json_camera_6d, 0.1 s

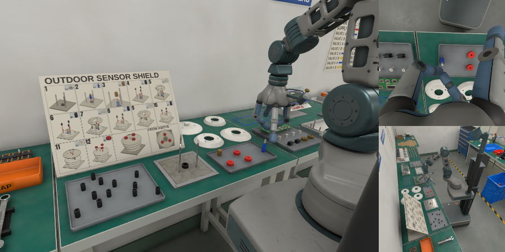R 283 8 798, -5 92 39, -97 -13 19, 0, tips 0 -9 150, 120 0 142, 0 4 147, -120 0 142. Base. Camera 411, 5 -92 -40
{"arm": {"position": [0.283, 0.008, 0.798], "rotation": [-0.222, 0.374, -0.900, -0.974, -0.130, 0.186], "gripper": 0.000, "thumb": [0.000, -0.009, 0.150], "index": [0.120, 0.000, 0.142], "middle": [0.000, 0.004, 0.147], "ring": [-0.120, 0.000, 0.142]}, "base": [0.000, 0.000, 0.000]}

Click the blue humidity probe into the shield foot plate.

{"arm": {"position": [0.283, 0.022, 0.805], "rotation": [-0.239, 0.372, -0.897, -0.970, -0.136, 0.202], "gripper": 0.020, "thumb": [0.000, -0.023, 0.157], "index": [0.124, 0.000, 0.138], "middle": [0.000, 0.023, 0.157], "ring": [-0.124, 0.000, 0.138]}, "base": [0.000, 0.000, 0.000]}
